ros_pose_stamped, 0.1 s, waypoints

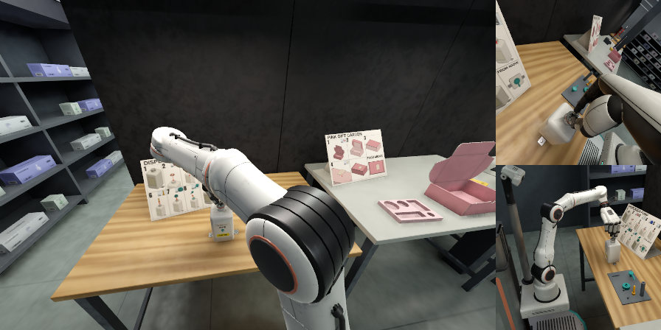R 549 177 943, 1 0 -100, 24 -97 0, 3, tips 22 49 176, 22 82 178, 10 64 89, -14 60 80, -31 59 73. Base. Camera 31 144 1374, 87 -13 -48, -14 -99 0
pose: {position: {x: 0.5488, y: 0.1769, z: 0.9430}, orientation: {x: 0.992, y: 0.123, z: 0.004, w: 0.001}}
gripper: {position: 0.0033}
thumb: {thumb_x: 0.0216, thumb_y: 0.0488, thumb_z: 0.1763}
index: {index_x: 0.0224, index_y: 0.0825, index_z: 0.1781}
middle: {middle_x: 0.0096, middle_y: 0.0643, middle_z: 0.0888}
ring: {ring_x: -0.0139, ring_y: 0.0605, ring_z: 0.0799}
little: {little_x: -0.0309, little_y: 0.0594, little_z: 0.0725}
base: {forward: 0.0000, left: 0.0000, turn_left: 0.000}

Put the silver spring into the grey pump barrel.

pose: {position: {x: 0.5489, y: 0.1768, z: 0.9435}, orientation: {x: 0.992, y: 0.123, z: 0.003, w: -0.002}}
gripper: {position: 0.0000}
thumb: {thumb_x: 0.0216, thumb_y: 0.0503, thumb_z: 0.1758}
index: {index_x: 0.0225, index_y: 0.0815, index_z: 0.1776}
middle: {middle_x: 0.0095, middle_y: 0.0642, middle_z: 0.0886}
ring: {ring_x: -0.0141, ring_y: 0.0605, ring_z: 0.0798}
little: {little_x: -0.0303, little_y: 0.0594, little_z: 0.0725}
base: {forward: 0.0004, left: -0.0002, turn_left: 0.000}
